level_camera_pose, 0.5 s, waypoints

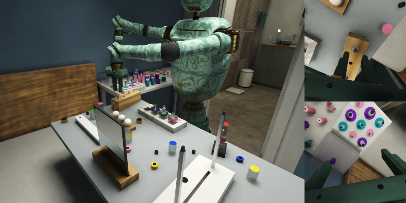R -240 219 1396, 1 100 0, 8 0 -100, 110. L -184 351 945, 0 100 0, -86 0 50, 27. Base. Camera 1275, 1 41 91, 100 -2 0
R440555599501600500508500400110 L454588486500600500414500550027 B500500500

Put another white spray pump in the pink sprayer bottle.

L454598486500600500414500550030
